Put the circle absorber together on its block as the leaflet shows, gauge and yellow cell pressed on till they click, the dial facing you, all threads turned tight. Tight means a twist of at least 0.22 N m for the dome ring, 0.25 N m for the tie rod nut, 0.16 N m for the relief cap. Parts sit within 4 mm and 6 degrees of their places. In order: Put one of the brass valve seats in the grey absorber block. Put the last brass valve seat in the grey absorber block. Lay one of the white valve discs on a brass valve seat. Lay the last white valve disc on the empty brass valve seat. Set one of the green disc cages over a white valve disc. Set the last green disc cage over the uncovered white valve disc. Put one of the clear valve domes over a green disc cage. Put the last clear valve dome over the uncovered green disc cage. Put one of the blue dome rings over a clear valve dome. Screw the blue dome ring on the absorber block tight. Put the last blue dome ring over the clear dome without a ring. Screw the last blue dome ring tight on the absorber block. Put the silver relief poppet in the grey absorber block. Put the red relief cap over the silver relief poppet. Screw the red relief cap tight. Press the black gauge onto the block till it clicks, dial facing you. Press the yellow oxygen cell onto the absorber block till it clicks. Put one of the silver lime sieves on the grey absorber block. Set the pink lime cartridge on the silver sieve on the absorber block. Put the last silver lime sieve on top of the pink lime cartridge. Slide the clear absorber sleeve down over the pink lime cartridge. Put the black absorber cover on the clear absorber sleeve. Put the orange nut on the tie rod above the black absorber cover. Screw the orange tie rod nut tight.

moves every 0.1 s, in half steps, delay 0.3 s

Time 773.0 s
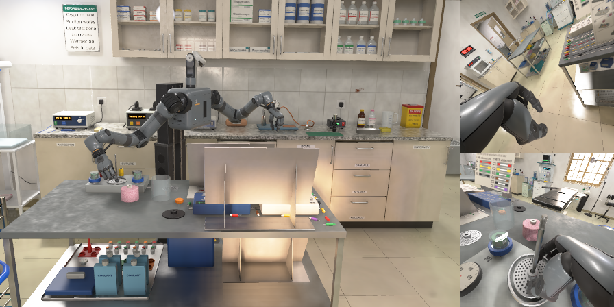C514 R354649715542589517524507403021t517519623i526569625m506544574r487541566e365619808 L575610867501600501427500569012t517473623i525434625m506456575r487460567e510604948

R500426500
R500424500
R500426500
R500428500
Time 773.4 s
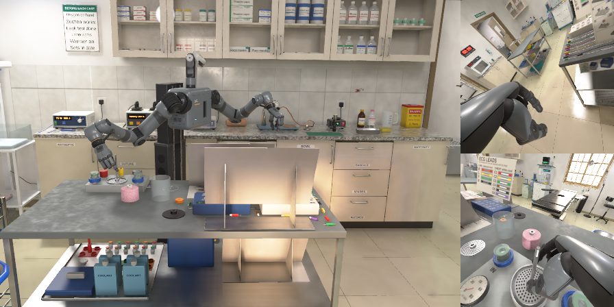C514 R354634715541590517524507403017t517523623i526569625m506544575r487541566e361615808 L575610867501600501427500569012t517473623i525434625m506456575r487460567e510604948

R500436500
R500452500
R500474500
R500492500
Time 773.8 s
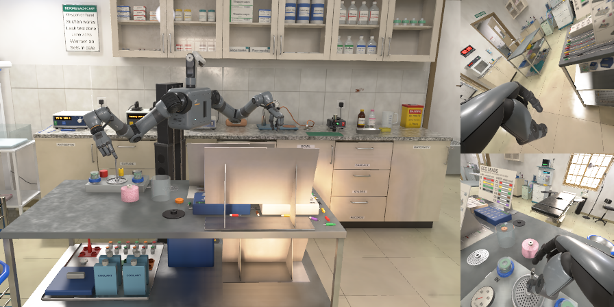C514 R354618715542589517524507403017t517523623i526569625m506544575r487541566e357610806 L575610867501600501427500569012t517473623i525434625m506456575r487460567e510604948

hold
hold
Rt500499501i500502501m500500501
Rt500492502i501511502m500501512
Rt500479501i502522501m500515534
